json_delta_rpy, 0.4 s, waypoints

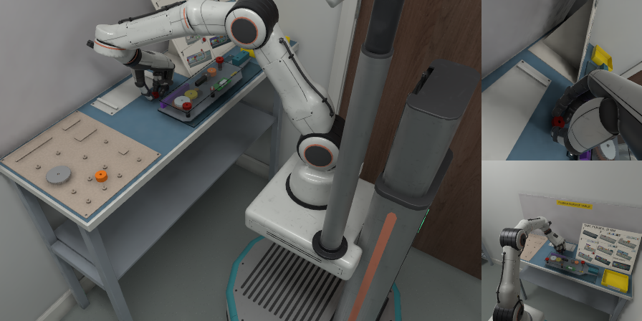R 658 4 23, 0 0 -100, -1 -100 0, 15, tips 20 50 175, 35 86 178, 8 85 177, -15 61 79, -31 59 72. Base. Camera -232 810 872, 40 -59 -70, -83 -56 0

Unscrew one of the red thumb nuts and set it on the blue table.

{"arm": {"position": {"x": -0.7, "y": -0.5, "z": -6.9}, "rotation": {"roll": 0.1, "pitch": 0.0, "yaw": 0.1}, "grip": 0.01, "thumb": {"thumb_x": 2.0, "thumb_y": 15.0, "thumb_z": -5.0}, "index": {"index_x": -2.6, "index_y": -10.0, "index_z": -3.1}, "middle": {"middle_x": 1.0, "middle_y": -6.0, "middle_z": -3.0}, "ring": {"ring_x": -0.3, "ring_y": 0.4, "ring_z": -0.4}, "little": {"little_x": 0.6, "little_y": -0.1, "little_z": 0.0}}, "base": {"forward": -0.1, "left": -0.1, "turn_left": 0.0}}
